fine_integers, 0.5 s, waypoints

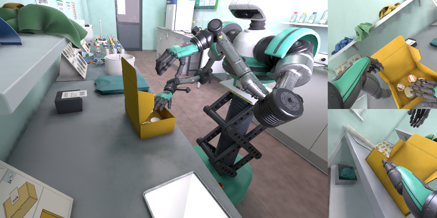R 473 -35 782, 34 39 -86, 54 67 52, 31, tips 56 104 75, 27 144 96, 5 155 101, -18 145 98, -40 122 86. L 504 76 1047, 26 -11 -96, -97 -1 -26, 65, tips 15 -6 124, 21 -84 125, 4 -88 125, -12 -88 121, -28 -92 108. Base. Camera 733 662 1244, -31 -81 -50, -95 32 7
47327,-3452,78217,9540,26837,7384,3066,5572,10376,7462,2705,14417,9636,457,15467,10094,-1757,14472,9770,-3958,12168,8600,50402,7638,104750,-21170,21339,-4018,6524,1503,-569,12433,2113,-8415,12527,382,-8772,12503,-1238,-8760,12131,-2802,-9239,10811,0,0,0

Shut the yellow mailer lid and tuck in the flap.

47069,-3214,77105,9367,27167,7318,2963,5594,10372,7513,3344,14230,9583,457,15280,10241,-1792,14528,9699,-3969,12216,8555,57430,5764,109118,-22058,19323,-2614,4158,1498,-1697,12443,2062,-7454,12527,384,-7439,12560,-1237,-7357,12136,-2739,-7766,10917,-6,16,-1
